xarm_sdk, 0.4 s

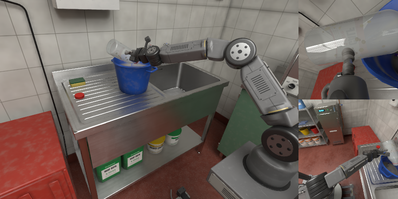R 799 227 277, 95 27 -14, 16 -84 -52, 0. Base. Camera 11 622 534, 68 -50 -53, -55 -83 6
arm.set_servo_cartesian([799.2, 227.2, 277.1, -105.5, -57.6, -61.2])
arm.set_gripper_position(0)
base.move(0.0, 0.0, 0.0)

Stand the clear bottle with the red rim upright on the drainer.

arm.set_servo_cartesian([782.6, 253.1, 280.9, -119.4, -73.5, -45.4])
base.move(-0.1, 0.0, 0.0)
